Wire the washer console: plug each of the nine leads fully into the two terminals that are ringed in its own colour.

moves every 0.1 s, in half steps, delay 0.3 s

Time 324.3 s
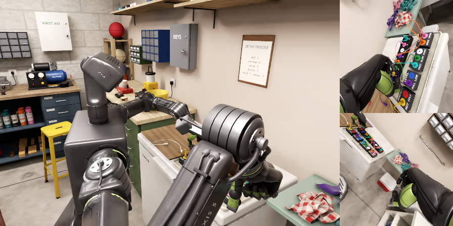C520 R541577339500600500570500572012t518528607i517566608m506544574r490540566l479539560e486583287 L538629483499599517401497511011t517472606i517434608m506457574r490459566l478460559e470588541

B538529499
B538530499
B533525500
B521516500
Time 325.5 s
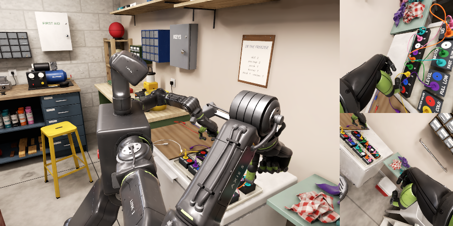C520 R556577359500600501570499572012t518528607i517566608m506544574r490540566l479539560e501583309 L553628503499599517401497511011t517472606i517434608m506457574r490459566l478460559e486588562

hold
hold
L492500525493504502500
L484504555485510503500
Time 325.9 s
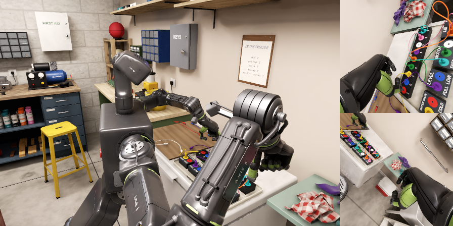C520 R557577361500600500570500572012t518528607i517566608m506544574r490540566l479539560e502583309 L554629504499599516401497511011t517472606i517434608m506457574r490459566l478460559e486588563

L475506584478516504500
L469506600473520503500
L468504604470522504500
L469506603471522506500
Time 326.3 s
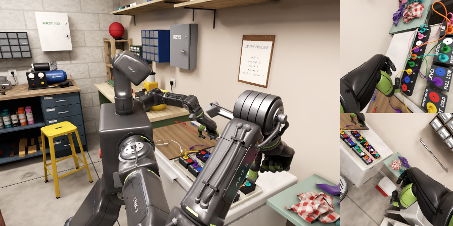C520 R557578360500600500570500572012t518528607i517566608m506544574r490540566l479539560e502583309 L552629511498600509401496516011t517472606i517434608m506457574r490459566l478460559e479589566

L474514597471522506500
L478528587472522508500
L483552572472522511500
L484572558472522511500
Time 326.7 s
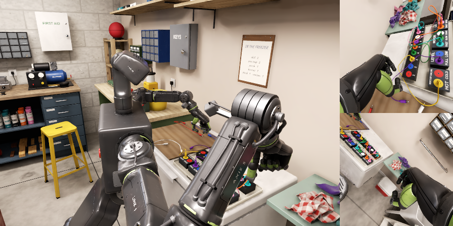C520 R557577360500600500570500572012t518528607i517566608m506544574r490540566l479539560e502583309 L545631533493599489405498532011t517472606i517434608m506457574r490459566l478460559e456589570

L488588548477520509500
L490592542482516508500e542530494
L490580533489512506500
L491560526496506502500
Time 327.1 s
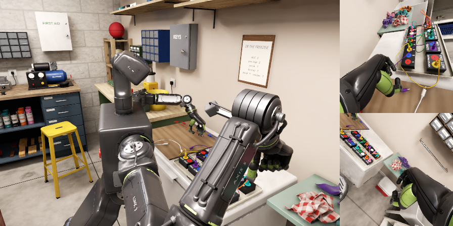C520 R557577360500600500570500572012t518528607i517566608m506544574r490540566l479539560e502583309 L542644548483594470412500547011t517472606i517434608m506457574r490459566l478460559e454593570

L493540518
L495522509500500500500
L497508503
hold
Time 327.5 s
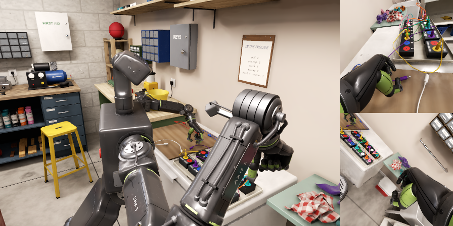C520 R557577361500600500570500572012t518528607i517566608m506544574r490540566l479539560e502583309 L540660554477591464415500553011t517472606i517434608m506457574r490459566l478460559e461599569

hold
L498498499
hold
L498498499
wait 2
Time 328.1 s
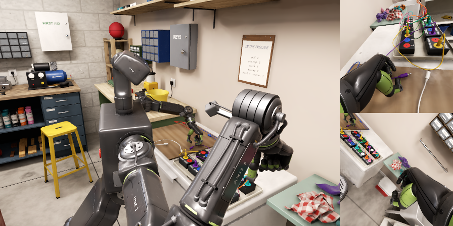C520 R557577360500600500570500572012t518528607i517566608m506544574r490540566l479539560e502583309 L540662555477591464415500553011t517472606i517434608m506457574r490459566l478460559e462600568

L495502493500506500500
L493508486500510500500
L490514484500512500500
L490518484500514500500
L494520489500510500500
L495518496500504500500
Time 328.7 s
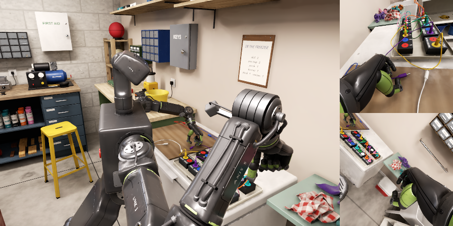C520 R557577360500600500570500572012t518528607i517566608m506544574r490540566l479539560e502583309 L539663554476591465417500557011t517472606i517434608m506457574r490459566l478460559e463601568

L497514500
L498508499
L498504499
hold
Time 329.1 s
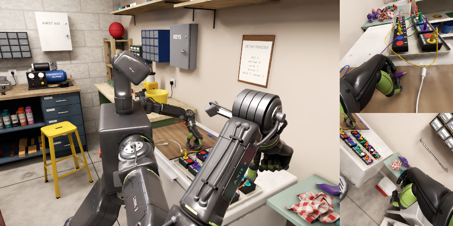C520 R557577360500600500570500572012t518528607i517566608m506544574r490540566l479539560e502583309 L538668552474591467422500562011t517472606i517434608m506457574r490459566l478460559e464603568

hold
hold
Li500500501
hold
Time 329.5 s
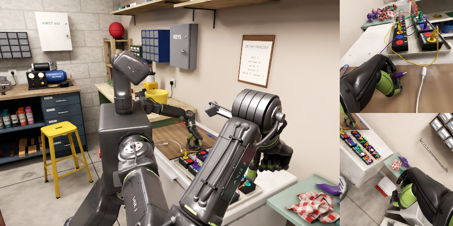C520 R557577360500600500570500572012t518528607i517566608m506544574r490540566l479539560e502583309 L538668551474591467422500562011t518472606i517435607m506457574r490459566l478460559e464603567

hold
L495498503t499495501i500505501
L493494505t500495500
Li501505500
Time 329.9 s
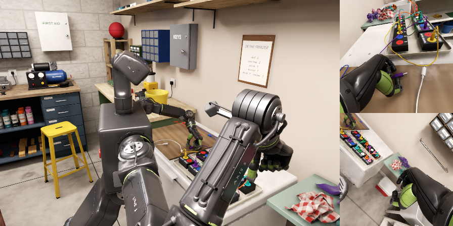C520 R557577360500600500570500572012t518528607i517566608m506544574r490540566l479539560e502583309 L538668551474591467422500562011t518472606i518435607m506457574r490459566l478460559e464603567

Li501506499
Lt500499500i501506499
Lt500498500i501505500
Lt500501500i500501500
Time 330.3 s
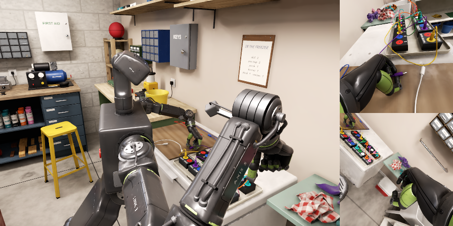C520 R557577360500600500570500572012t518528607i517566608m506544574r490540566l479539560e502583309 L537668552474591467422500562005t517467606i518439609m506457574r490459566l478460559e464603568

Lt500498498i500502498m500500499r500500499l501500499
Lt501495497i501505496m500500497r500500497l501500497
Lt501493496i501506496
Lm500500497r500500497
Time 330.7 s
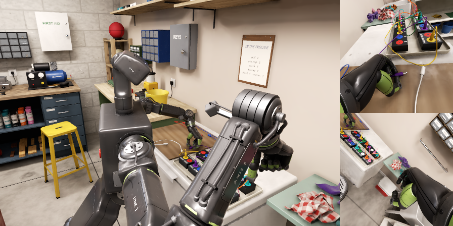C520 R557577360500600500570500572012t518528607i517566608m506544574r490540566l479539560e502583309 L537668552474591467422500562002t518467607i519444609m506457574r490459566l478460559e464603568

L498490499t500493497i501507497m500500497r500500497l501500498
L498468499501500498500t500496499i501505498m500500497l501499498
L502440494505496497500t500498499i501504499m500500497r500500497l500500498
L507414482513490491500m500500497l500500498
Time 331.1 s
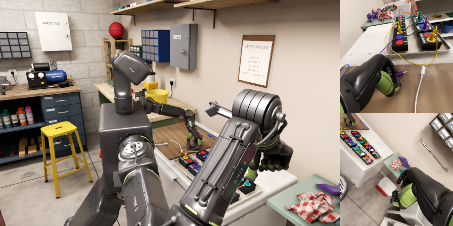C520 R557577360500600500570500572012t518528607i517566608m506544574r490540566l479539560e502583309 L537668552474591467422500562001t518466606i519444607m506456571r490460563l479460557e464603568

L511400472520484486500m500500497r500499498l500500498
L513398466523480483500m500499498
L516406461524478481500
L521420455526478483500t499497498i500504497r499499499l500499499
